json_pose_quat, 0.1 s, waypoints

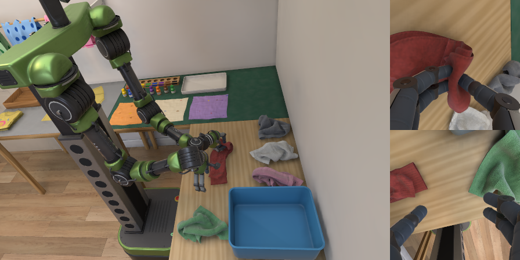R 474 -225 162, 0 0 -100, -18 -98 0, 78, tips 0 -48 146, 12 47 147, -12 47 147. L 541 83 60, 36 47 -81, 49 64 59, 6, tips 0 12 144, 12 -11 146, -12 -11 146. Base. Camera 651 -893 1062, -18 73 -66, 98 9 -17
{"right": {"position": [0.474, -0.225, 0.162], "rotation": [0.002, -0.996, 0.091, -0.001], "gripper": 0.078, "thumb": [0.000, -0.048, 0.146], "index": [0.012, 0.047, 0.147], "middle": [-0.012, 0.047, 0.147]}, "left": {"position": [0.541, 0.083, 0.060], "rotation": [0.098, 0.303, 0.901, 0.296], "gripper": 0.006, "thumb": [0.000, 0.012, 0.144], "index": [0.012, -0.011, 0.146], "middle": [-0.012, -0.011, 0.146]}, "base": [0.000, 0.000, 0.000]}

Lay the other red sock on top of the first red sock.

{"right": {"position": [0.474, -0.225, 0.161], "rotation": [0.001, -0.996, 0.090, -0.001], "thumb": [0.000, -0.048, 0.145]}, "left": {"position": [0.530, 0.070, 0.048], "rotation": [0.114, 0.279, 0.881, 0.365], "gripper": 0.004, "thumb": [0.000, 0.011, 0.144], "index": [0.012, -0.010, 0.146], "middle": [-0.012, -0.010, 0.146]}}
